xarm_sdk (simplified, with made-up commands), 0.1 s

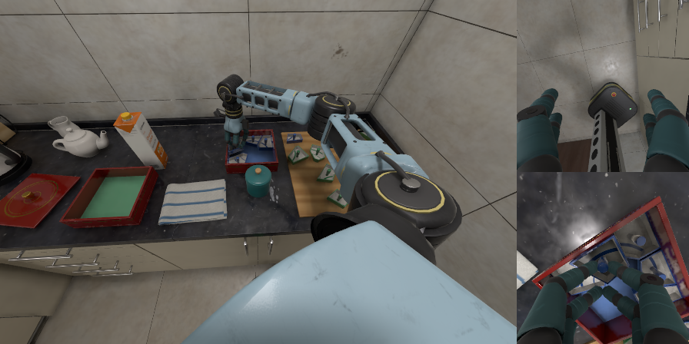R 565 -324 823, -1 0 -100, 36 -93 0, 9, tips 19 -12 131, 19 13 131, -19 7 128, -19 -8 128. L 289 406 940, 0 0 -100, 67 -74 0, 112, tips 19 66 131, 19 -66 131, -19 -66 131, -19 66 131. Base. Head -40 52. Camera 111 -48 1300, 47 -40 -78, -64 -77 0
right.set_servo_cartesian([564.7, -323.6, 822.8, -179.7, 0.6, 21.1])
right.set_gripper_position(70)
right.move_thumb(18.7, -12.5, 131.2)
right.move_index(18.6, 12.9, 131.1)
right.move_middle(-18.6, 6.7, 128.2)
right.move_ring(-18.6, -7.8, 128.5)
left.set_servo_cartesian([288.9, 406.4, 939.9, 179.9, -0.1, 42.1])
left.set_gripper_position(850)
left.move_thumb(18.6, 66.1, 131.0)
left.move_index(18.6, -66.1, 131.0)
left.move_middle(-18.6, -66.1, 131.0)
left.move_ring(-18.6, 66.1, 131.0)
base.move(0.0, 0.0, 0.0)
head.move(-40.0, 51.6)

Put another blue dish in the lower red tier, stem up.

right.set_servo_cartesian([564.2, -323.0, 818.4, -179.8, 0.4, 21.2])
right.set_gripper_position(0)
right.move_thumb(18.7, -8.0, 129.7)
right.move_index(18.6, 5.4, 128.1)
right.move_middle(-18.6, 7.7, 128.3)
right.move_ring(-18.6, -8.6, 128.4)
left.set_servo_cartesian([288.7, 406.5, 940.0, 179.9, -0.1, 42.1])
